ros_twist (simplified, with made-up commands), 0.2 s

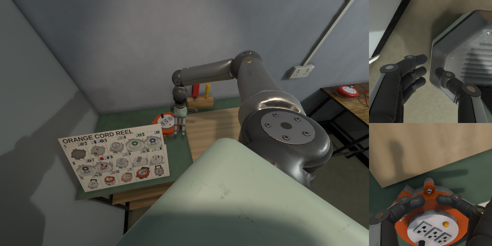R 495 -423 865, -2 2 -100, -64 77 3, 16, tips 0 -18 129, 23 103 129, 0 16 131, -23 100 131. L 121 283 435, 1 -1 -100, 1 -100 1, 13, tips 0 17 145, 23 -15 147, 0 -15 147, -23 -15 147. Base. Head -46 52. Camera 106 -55 1538, 43 -44 -79, -72 -70 0

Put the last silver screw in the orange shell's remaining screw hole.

right_twist: {linear: {x: -0.046, y: -0.027, z: 0.049}, angular: {x: 0.00, y: 0.00, z: 0.07}}
right_gripper: {position: 0.018}
right_thumb: {thumb_x: 0.000, thumb_y: 0.000, thumb_z: 0.000}
right_index: {index_x: 0.000, index_y: 0.000, index_z: 0.000}
right_middle: {middle_x: 0.000, middle_y: 0.000, middle_z: 0.000}
right_ring: {ring_x: 0.000, ring_y: 0.000, ring_z: 0.000}
left_twist: {linear: {x: 0.000, y: 0.000, z: 0.000}, angular: {x: 0.00, y: 0.00, z: 0.00}}
left_gripper: {position: 0.014}
left_thumb: {thumb_x: 0.000, thumb_y: 0.000, thumb_z: 0.000}
left_index: {index_x: 0.000, index_y: 0.000, index_z: 0.000}
left_middle: {middle_x: 0.000, middle_y: 0.000, middle_z: 0.000}
left_ring: {ring_x: 0.000, ring_y: 0.000, ring_z: 0.000}
cmd_vel: {linear: {x: 0.000, y: 0.000}, angular: {z: 0.00}}
head: {pan: 0.00, tilt: 0.00}
